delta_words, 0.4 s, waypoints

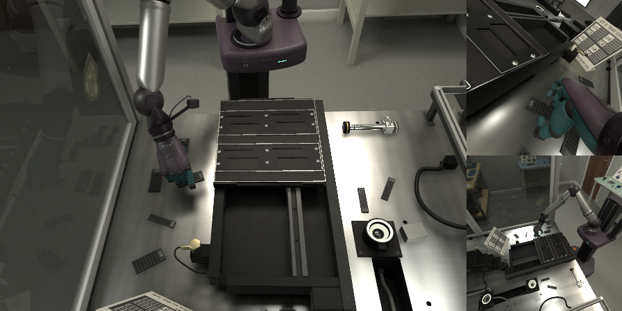R -166 843 613, 16 98 6, 31 1 -95, 29, tips 16 17 107, 16 77 108, 6 44 74, -10 40 66, -21 39 60. Base. Camera 1706, -4 78 63, 100 6 0

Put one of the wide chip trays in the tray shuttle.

R right 1 down 20 tipaway 0 close 1t500500500i500500500m500499500r499500500l500499499 B500500500
